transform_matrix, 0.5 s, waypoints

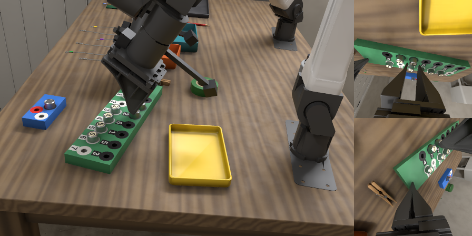R 415 173 30, 22 59 -78, 30 72 63, 0. L 389 306 45, 50 -5 -87, 10 100 0, 26. Camera 245 871 407, 10 -83 -55, -98 -17 8
right matrix: -0.929 0.295 0.222 0.415 0.369 0.719 0.589 0.173 0.014 0.629 -0.777 0.030; gripper: 0.000
left matrix: -0.863 0.096 0.497 0.389 0.083 0.995 -0.048 0.306 -0.499 0.000 -0.866 0.045; gripper: 0.026

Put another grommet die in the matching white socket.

left matrix: -0.864 0.099 0.494 0.389 0.084 0.995 -0.052 0.305 -0.497 -0.003 -0.868 0.034
